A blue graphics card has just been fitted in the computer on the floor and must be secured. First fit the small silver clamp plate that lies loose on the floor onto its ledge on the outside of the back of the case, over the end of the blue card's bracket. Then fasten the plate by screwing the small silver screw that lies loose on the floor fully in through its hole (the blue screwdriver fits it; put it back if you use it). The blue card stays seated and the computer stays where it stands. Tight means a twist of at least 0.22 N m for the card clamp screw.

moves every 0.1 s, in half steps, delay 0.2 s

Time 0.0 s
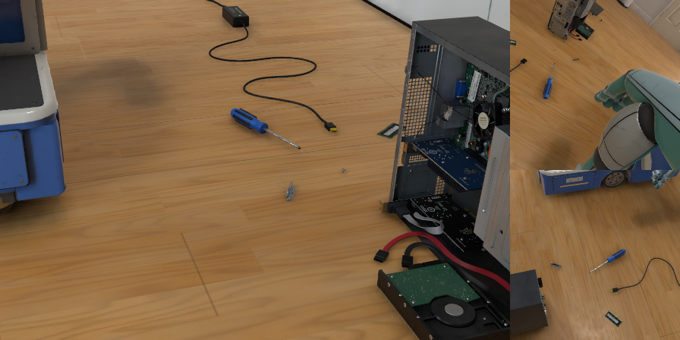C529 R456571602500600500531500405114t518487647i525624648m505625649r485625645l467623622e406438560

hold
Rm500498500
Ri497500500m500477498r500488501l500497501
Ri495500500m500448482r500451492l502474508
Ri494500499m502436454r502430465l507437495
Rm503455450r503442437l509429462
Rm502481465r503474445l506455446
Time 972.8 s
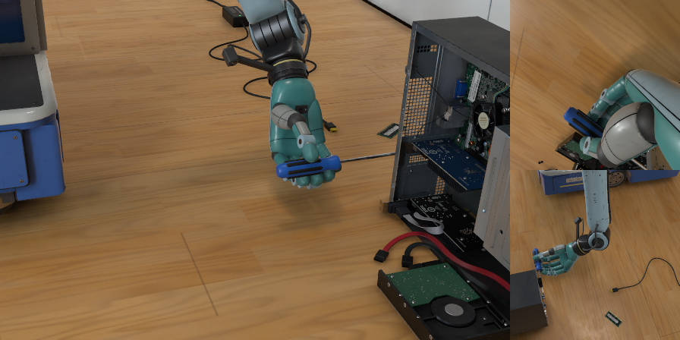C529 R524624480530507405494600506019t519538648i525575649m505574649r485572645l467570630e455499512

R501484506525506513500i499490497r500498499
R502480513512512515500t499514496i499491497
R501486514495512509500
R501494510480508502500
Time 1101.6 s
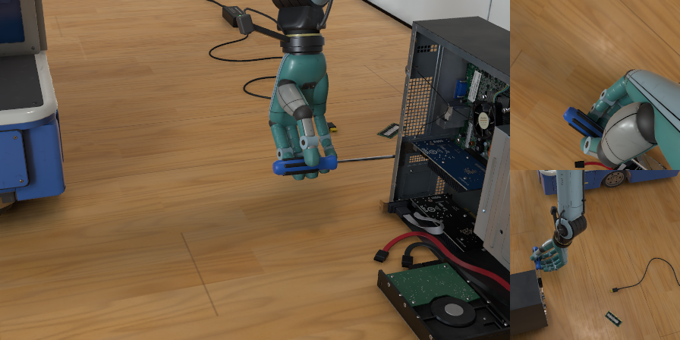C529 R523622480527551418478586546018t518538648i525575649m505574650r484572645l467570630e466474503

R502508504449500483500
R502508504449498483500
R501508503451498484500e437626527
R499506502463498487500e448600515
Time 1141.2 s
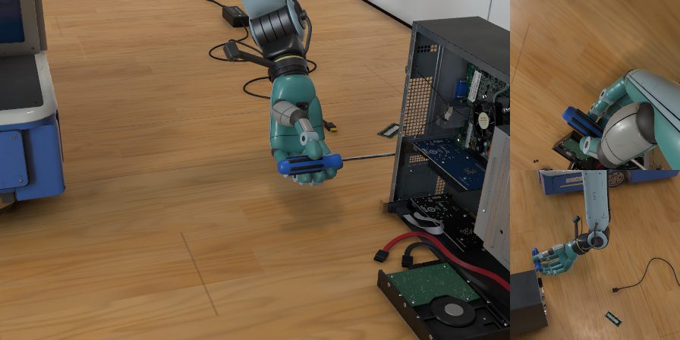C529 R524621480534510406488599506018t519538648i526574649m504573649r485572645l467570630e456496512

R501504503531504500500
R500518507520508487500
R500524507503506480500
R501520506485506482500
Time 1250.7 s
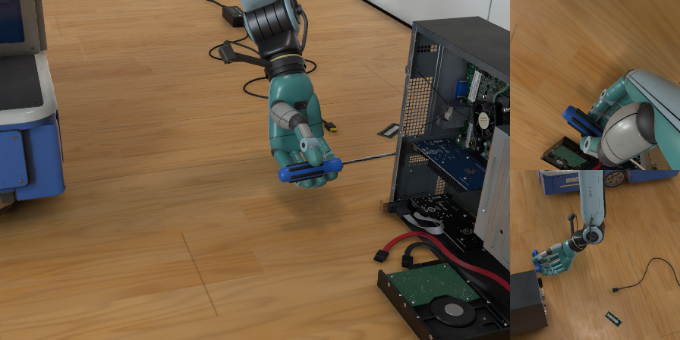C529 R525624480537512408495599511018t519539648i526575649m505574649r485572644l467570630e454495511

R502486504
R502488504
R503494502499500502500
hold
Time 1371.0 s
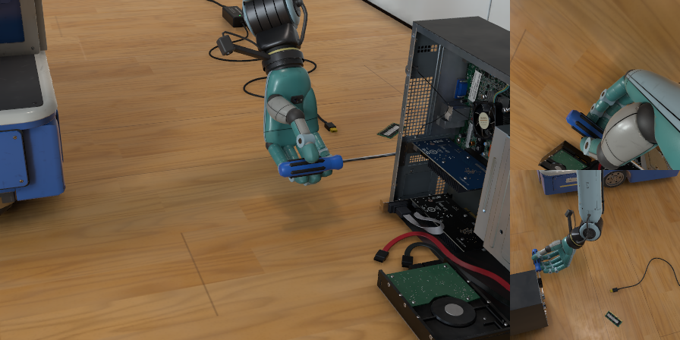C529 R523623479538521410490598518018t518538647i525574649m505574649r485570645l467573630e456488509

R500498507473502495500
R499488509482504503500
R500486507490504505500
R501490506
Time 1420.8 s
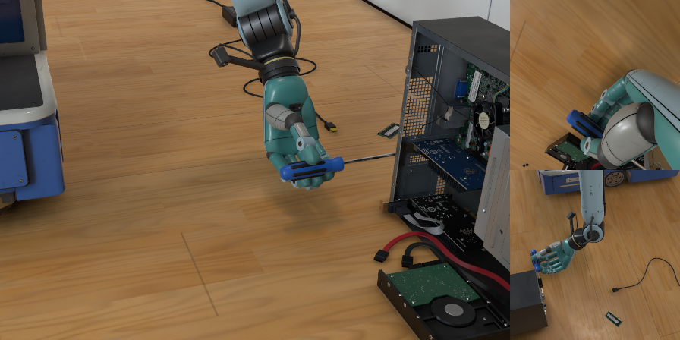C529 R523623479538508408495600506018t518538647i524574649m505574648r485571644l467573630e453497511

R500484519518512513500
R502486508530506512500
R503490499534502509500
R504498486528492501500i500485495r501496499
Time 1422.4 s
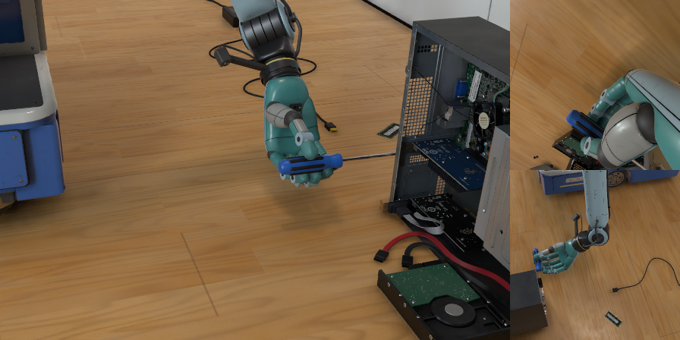C529 R523622480535505407494600503018t518538647i525574649m505574649r485571645l467573630e452499512

R502498501
hold
R501492506498504503500
R499488509499508509500
R501486510509508512500
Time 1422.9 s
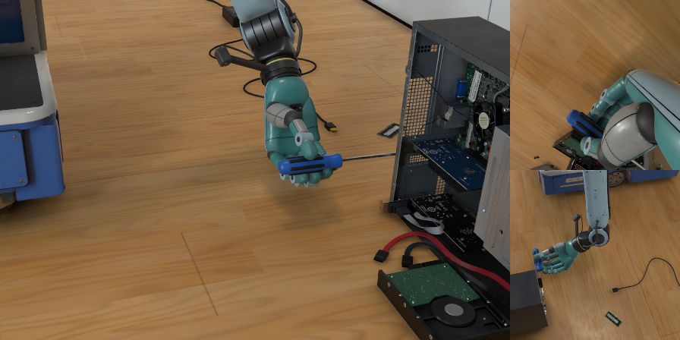C529 R523622480535505406494600503018t518538647i525574649m505574649r485571645l467573630e452499512

R500486507520506513500
R502488501531504510500
R501488498538502511500e535410477
R501488498540504511500e537410471
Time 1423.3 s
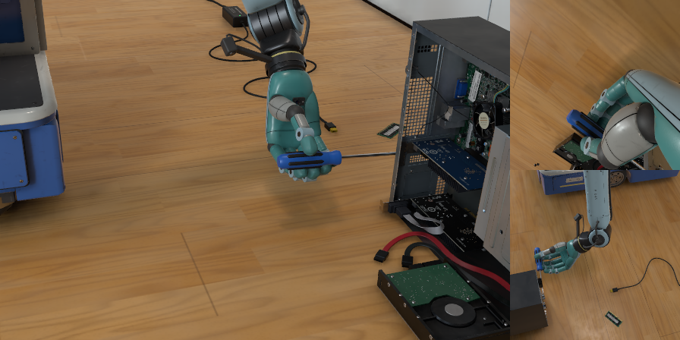C529 R523621482532513406488599510018t518538647i525574649m505574649r485571645l467573630e456493512

R502488497540504511500
R502490497540504511500
R501492494539502510500
R504504486532494501500
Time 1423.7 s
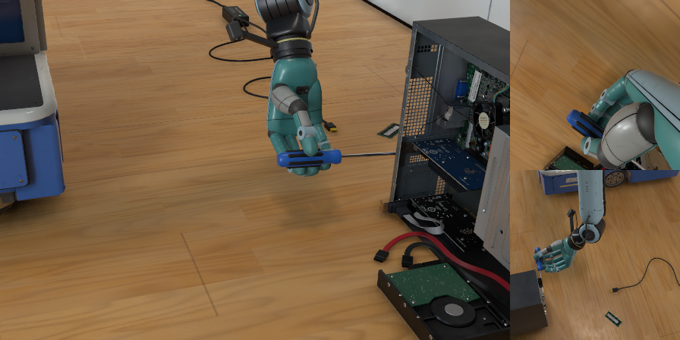C529 R523621482529534411483594530018t518538647i525574649m505574649r485571645l467573630e461480508

R504518479521488489500
R502522482499486483500
R501520491480492483500
R500514500466496483500t499523492r500496498
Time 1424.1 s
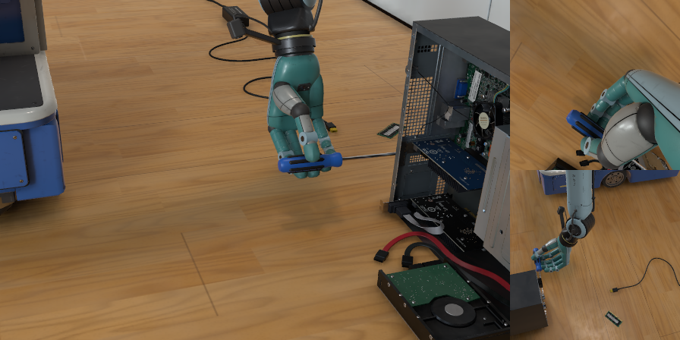C529 R523623479534544417484590541018t518538647i525574649m505574649r485571645l467573630e462475503

R500510504460502485500
R499504513467508489500
R498500522482516496500
R496496521503514502500
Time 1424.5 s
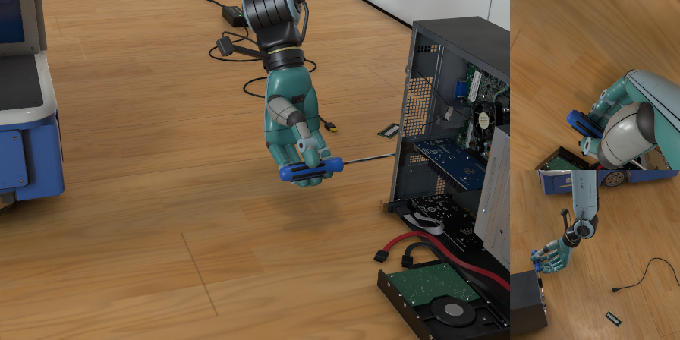C529 R523624479537528412490596526018t518538647i525574649m505574649r485571644l467573630e457483506

R499492513524508507500
R500490504539502510500
R502488497542500512500
R504480486530492516500
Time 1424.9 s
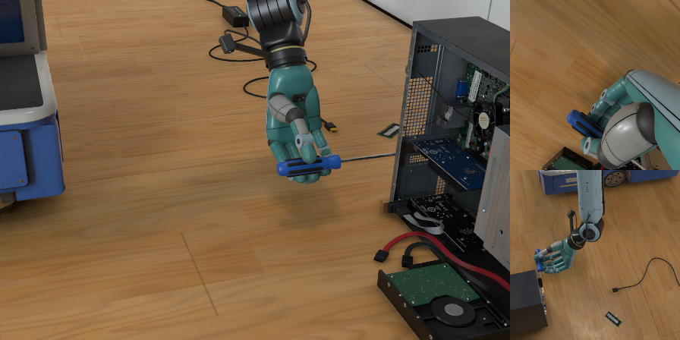C529 R522624482532532411490595531018t518538647i525574649m505574649r485571644l467573630e458483508

R505476477515486518500
R505482480493486512500
R503492488474490500500
R502502497462494493500
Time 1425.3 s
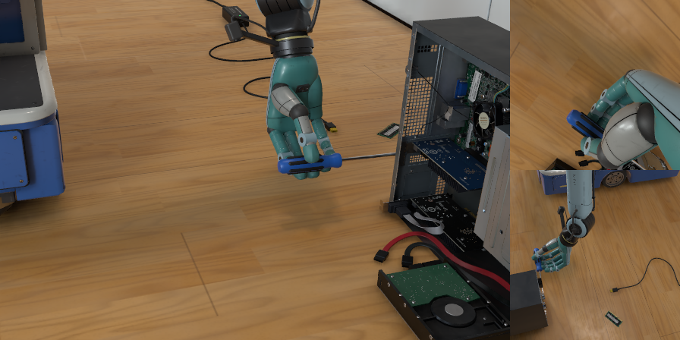C529 R523621480533544417480590540018t518538647i525574649m505574649r485571644l467573630e463474503

R499506502457498485500
R498510508467504485500t500524492i500486496r500497499
R497512512481508486500
R497510512
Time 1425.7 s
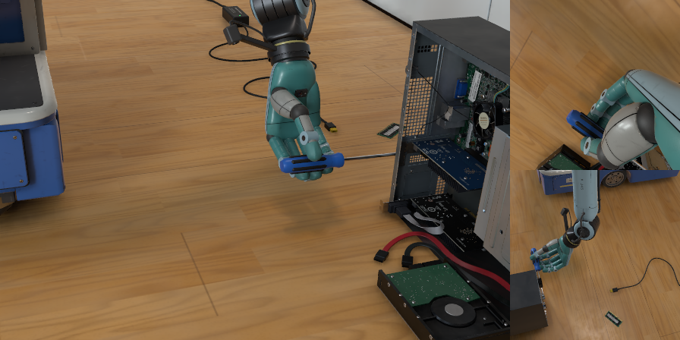C529 R523621479536526410484596522018t518538647i525574649m505574649r485571644l467573630e458484508

hold
R500502504
hold
hold
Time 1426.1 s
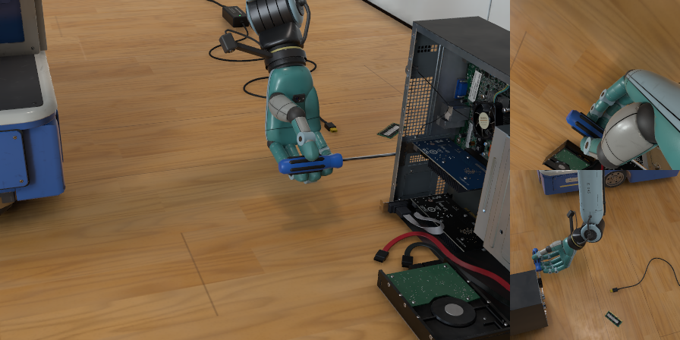C529 R523622480534522409489598519018t518538648i526574649m505574649r485571644l467573630e456488509

hold
R501498494500494500500
R503496488502490504500
R504492486514490508500
R502490489528494512500
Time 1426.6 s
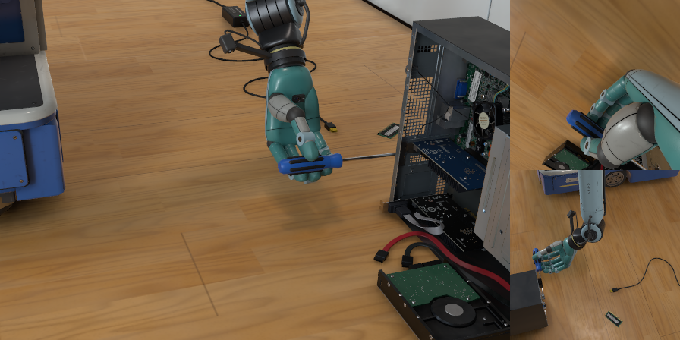C529 R523622480535522409489598519018t518538648i526574649m505574649r485571644l467573630e456487509

R502488492538498514500
R501490498541502514500e535422458
R500496512534512507500
R497504524519520500500
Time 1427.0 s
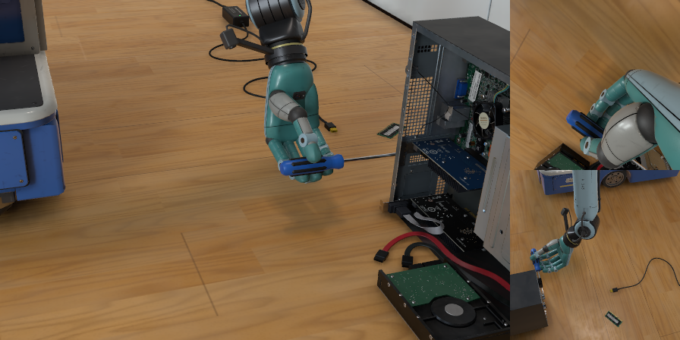C529 R523622479537535414482593531018t518538648i526574649m505574649r485571644l467573630e461477505

R496508526497520493500
R497510520479514489500
R500510512463508487500
R500508507458502488500
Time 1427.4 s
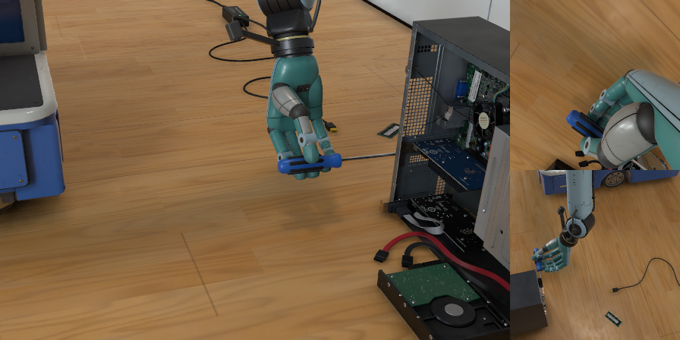C529 R522622481530543415485590540018t518538648i526574649m505574649r485571644l467573630e461478505

R501496498464496497500
R501484494479492508500
R502480492502492513500
R501482494521496515500
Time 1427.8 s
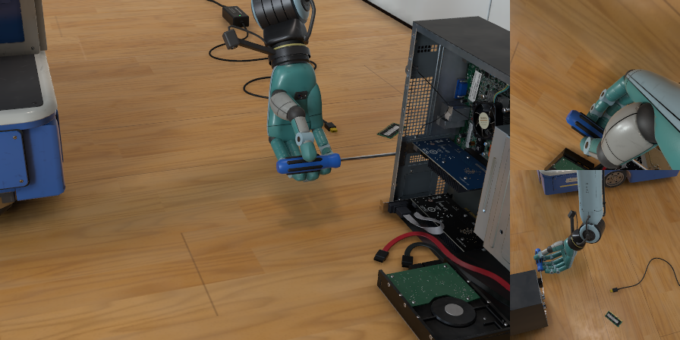C529 R522622482530524408489597522018t518538648i526574649m505574649r485571644l467573630e457488510

R502486497535500515500
R503490495542502512500
R502506492536498499500
R501520487526494485500
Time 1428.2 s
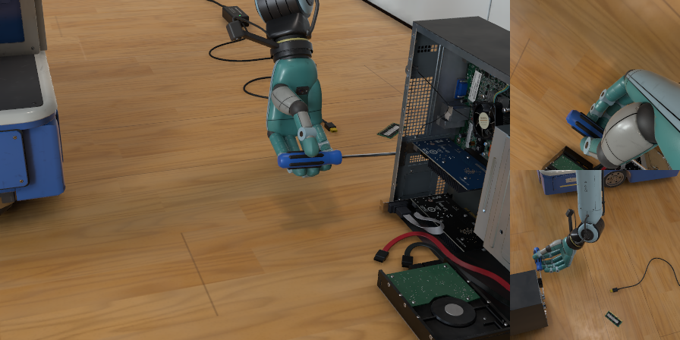C529 R523620481530535411481593530018t518538648i526574649m505574649r485571644l467573630e462478507

R500526493503494480500
R499522497482496480500
R499516502464500482500
R501510503458502484500
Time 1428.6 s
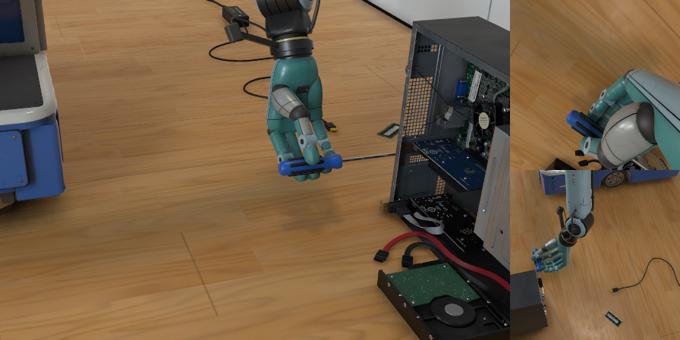C529 R523623480534543416485590540018t518538648i526574649m505574649r485571644l467573630e460477504

R499498506466502493500
R500488507477502502500
R500486507
R500490504494502506500
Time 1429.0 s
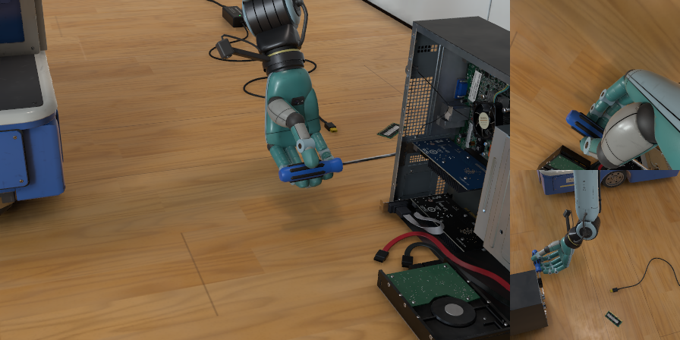C529 R523624480536526410492597524018t518538648i526574649m505574649r485571644l467573630e455487507

hold
hold
hold
Ri499485494
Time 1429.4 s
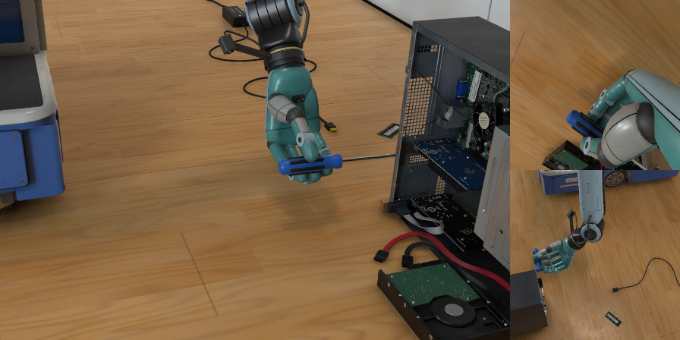C529 R523622480534522409489598519018t518538648i526574649m505574649r485571645l467573630e456488509

R500500500
R502500492500494500500
R504500486502490501500
R502496485513490506500
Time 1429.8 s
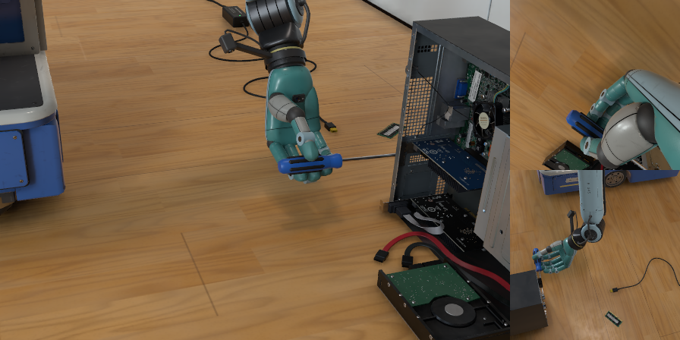C529 R523622480534522409489598519018t518538648i526573649m505574649r485571644l467573630e456488509

R502492489527492510500e521440470
R501490494538496514500
R501490498543502515500
R500494512534512509500
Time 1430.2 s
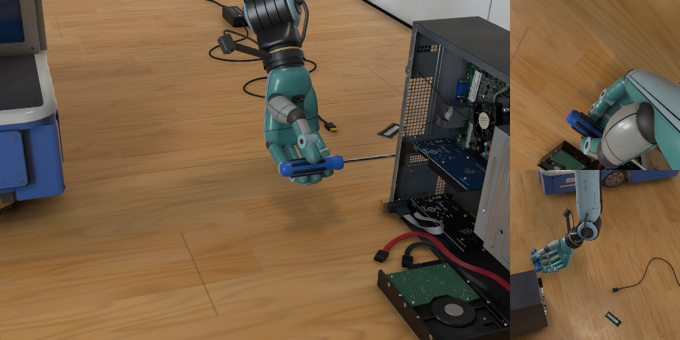C529 R523622479538529412485596526018t518538648i526573649m505574649r485571644l467573630e458481506

R496498526518522504500
R498502527495522497500
R497506520476516493500
R500508512462508489500
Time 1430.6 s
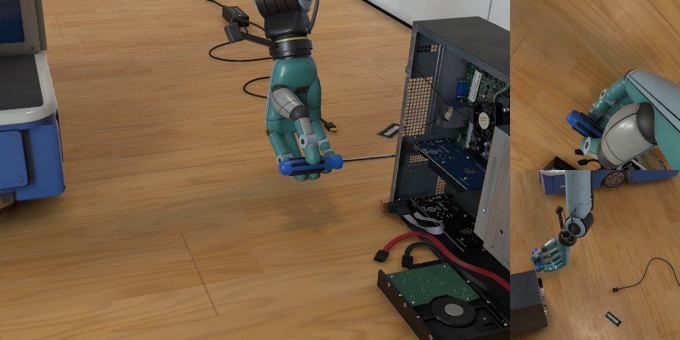C529 R523622481532545416483589541018t518538648i526573649m505574649r485571644l467573630e462476504

R500508504458500488500
R502504489466488491500
R503500476482478496500
R504494474503480502500
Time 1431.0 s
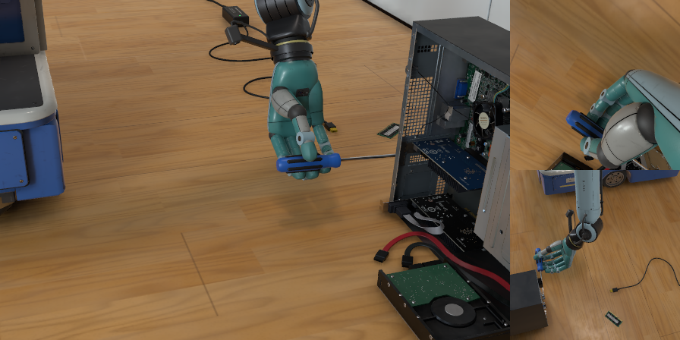C529 R522623482529528409489596526018t518538648i526573649m505574649r485571644l467573630e457487509

R503492483524486507500
R502490489537494513500
R501490498543500515500
R500492512533512511500
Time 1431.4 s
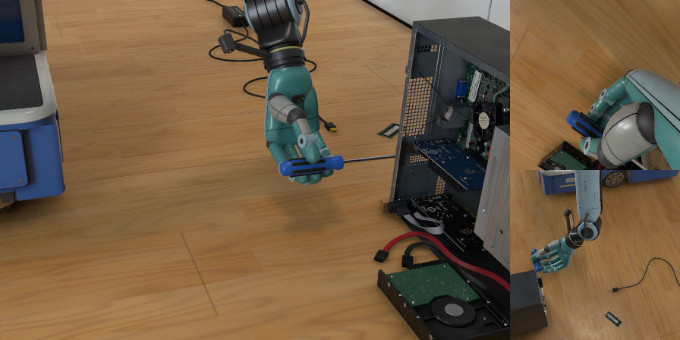C529 R523622479538529412485596526018t518538648i526573649m505574649r485571644l467573630e458481506

R496498526518522504500
R495504527497522498500
R496508521476514493500
R498510511462506489500
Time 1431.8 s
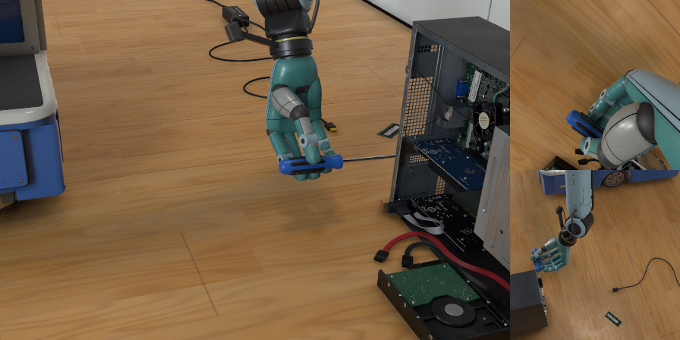C529 R523622481531545416482589541018t518538648i526573649m505574649r485571644l467573630e463475504

R500508504458500488500
R502504489467490489500
R503500476482478496500
R502496473503480502500
